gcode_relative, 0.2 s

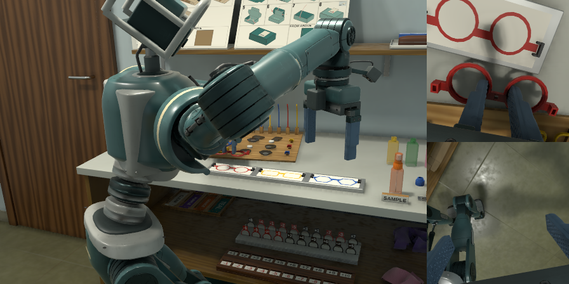R 252 -386 1087, 0 0 -100, -2 -100 0, 110. L 372 274 860, -1 1 -100, -68 74 1, 26. Base. Camera -291 -1014 1365, 40 86 -31, 90 -44 -5

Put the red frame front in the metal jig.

T2 G91 G1 X-13.0 Y-34.5 Z-4.9 A0.0 B-0.3 C-0.8 S21.9
